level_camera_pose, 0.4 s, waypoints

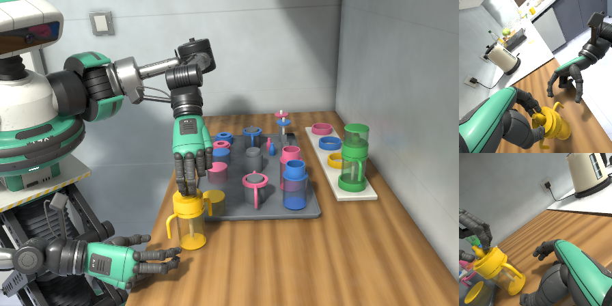R -164 469 614, 62 34 71, 76 0 -65, 74, tips 15 2 124, 24 91 125, 6 92 125, -10 40 66, -21 39 60. L -106 373 687, 0 100 0, -13 0 99, 24, tips 15 -27 124, 24 -67 125, 6 -66 125, -10 -42 59, -22 -40 54. Base. Camera 516, -2 41 91, 100 5 0
R459617404562534571576500435074t500500500i500500500m500500500r500500500l500500500 L474593422500600500487500599024t500500500i500500500m500500500r500500500l500500500 B500500500

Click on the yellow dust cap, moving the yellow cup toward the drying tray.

R459617404562534571576499435074 L474586424500600500487501599033t500506500i500494500m501493500r500502505l501500505 B499499500
